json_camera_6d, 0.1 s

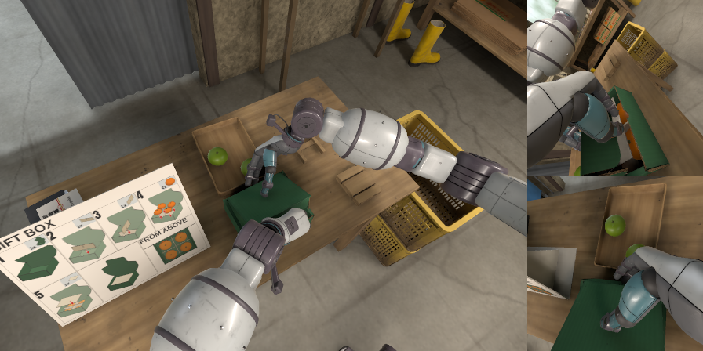R -17 29 912, -30 95 11, -41 -23 88, 85, tips 22 5 154, 30 111 155, 6 111 154. L 47 142 847, -24 16 96, -85 44 -28, 6, tips 22 -39 153, 24 -76 155, 8 -54 92. Base. Camera 910, 5 -49 -87
{"right": {"position": [-0.017, 0.029, 0.912], "rotation": [-0.864, -0.219, -0.454, -0.406, -0.230, 0.884], "gripper": 0.085, "thumb": [0.022, 0.005, 0.154], "index": [0.030, 0.111, 0.155], "middle": [0.006, 0.111, 0.154]}, "left": {"position": [0.047, 0.142, 0.847], "rotation": [0.464, 0.886, -0.030, -0.853, 0.437, -0.283], "gripper": 0.006, "thumb": [0.022, -0.039, 0.153], "index": [0.024, -0.076, 0.155], "middle": [0.008, -0.054, 0.092]}, "base": [0.000, 0.000, 0.000]}

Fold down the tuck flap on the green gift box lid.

{"right": {"position": [-0.017, 0.029, 0.913], "rotation": [-0.864, -0.219, -0.453, -0.406, -0.229, 0.885], "gripper": 0.085, "thumb": [0.022, 0.005, 0.154], "index": [0.029, 0.110, 0.154], "middle": [0.006, 0.110, 0.154]}, "left": {"position": [0.045, 0.146, 0.857], "rotation": [0.464, 0.885, -0.031, -0.854, 0.438, -0.282], "gripper": 0.007, "thumb": [0.021, -0.038, 0.154], "index": [0.023, -0.076, 0.155], "middle": [0.008, -0.055, 0.093]}, "base": [0.000, 0.000, 0.000]}
